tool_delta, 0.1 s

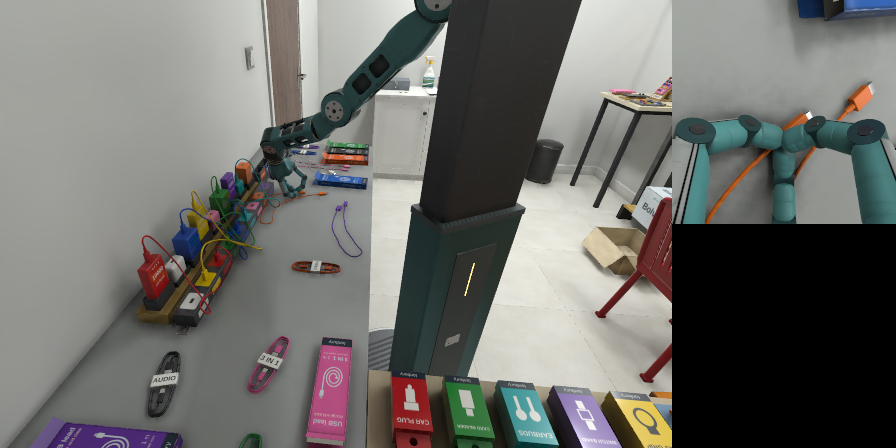R -130 577 1140, 46 88 10, 62 -24 -75, 1, tips 0 -10 136, 6 3 134, -9 5 136. Base. Camera 580, 1 53 85, 100 -1 0

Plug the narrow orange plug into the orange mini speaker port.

R500500503500501500499t500506496i494497496m508495494 B500500500
